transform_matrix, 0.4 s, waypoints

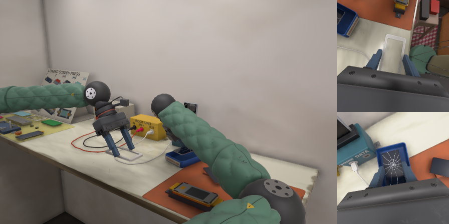R 807 330 913, 57 8 -82, 13 -99 -1, 49. L 550 342 950, 20 -52 -83, -93 -37 0, 58. Camera 234 -439 1297, 51 82 -25, 85 -53 0
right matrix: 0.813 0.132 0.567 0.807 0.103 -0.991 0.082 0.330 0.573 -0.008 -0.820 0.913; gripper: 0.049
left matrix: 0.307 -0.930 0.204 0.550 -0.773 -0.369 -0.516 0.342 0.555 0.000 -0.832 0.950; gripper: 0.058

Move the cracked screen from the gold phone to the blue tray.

right matrix: 0.817 0.132 0.561 0.807 0.108 -0.991 0.077 0.329 0.566 -0.002 -0.824 0.893; gripper: 0.039
left matrix: 0.307 -0.930 0.205 0.550 -0.772 -0.369 -0.517 0.342 0.556 0.001 -0.831 0.950; gripper: 0.048
